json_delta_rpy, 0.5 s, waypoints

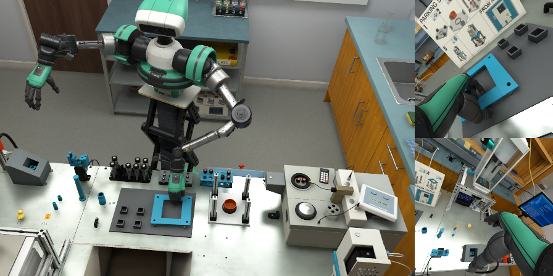R 574 -207 503, 0 0 -100, 100 0 0, 96, tips 15 -12 123, 21 106 124, 4 106 125, -13 107 122, -28 104 102. L 464 288 26, 1 1 -100, -92 -40 -1, 21, tips 15 -21 125, 15 -71 126, 6 -43 74, -10 -41 66, -21 -39 60. Base. Camera 1394 839 1468, -66 -28 -70, -43 90 4

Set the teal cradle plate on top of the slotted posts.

{"right": {"position": {"x": -0.2, "y": 0.0, "z": 0.0}}, "left": {"position": {"x": 0.3, "y": 0.1, "z": -1.3}, "rotation": {"roll": 0.0, "pitch": -0.1, "yaw": 0.0}, "grip": 0.01, "thumb": {"thumb_x": 0.5, "thumb_y": -9.9, "thumb_z": -1.8}, "index": {"index_x": 1.3, "index_y": 14.7, "index_z": -2.5}, "middle": {"middle_x": -0.1, "middle_y": -0.3, "middle_z": -0.4}, "ring": {"ring_x": 0.0, "ring_y": -0.1, "ring_z": -0.3}, "little": {"little_x": 0.1, "little_y": 0.0, "little_z": -1.0}}, "base": {"forward": 0.0, "left": 0.1, "turn_left": 0.0}}
